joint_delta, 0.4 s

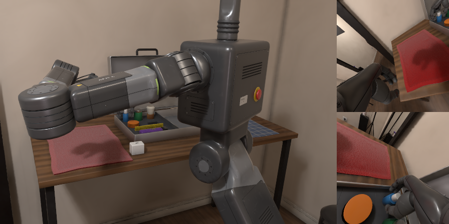R joints 82 33 -107 57 107 -32 -17, 638 -209 65, 0 1 -100, 83 56 1, 36, tips 15 21 125, 24 72 125, 6 72 126, -10 40 63, -22 40 56. L joints 57 74 -58 121 61 -63 37, 437 300 192, 0 -1 -100, -98 21 0, 18, tips 15 -30 124, 23 -63 125, 6 -64 125, -10 -40 66, -21 -39 60. Torso joints 357. Base. Camera -433 856 560, 57 -76 -30, -79 -61 4

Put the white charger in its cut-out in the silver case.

R528516491542481490535501t500500500i500500500m500501500r500500503l500500503 L500500500500500500500501t500500500i500500500m500500500r500500500l500500500 B500500500
